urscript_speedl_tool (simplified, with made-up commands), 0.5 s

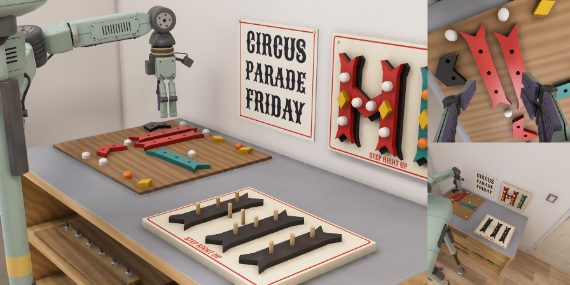R -142 459 1796, 0 100 0, 32 -1 -95, 71. Base. Camera 556, 0 30 95, 100 1 0

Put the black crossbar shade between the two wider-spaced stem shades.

speedl(in_tool([0.001, -0.202, 0.049, 0.00, -0.01, -0.43]), a=5)
rq_move(103)
set_base([0.000, 0.000, 0.000])
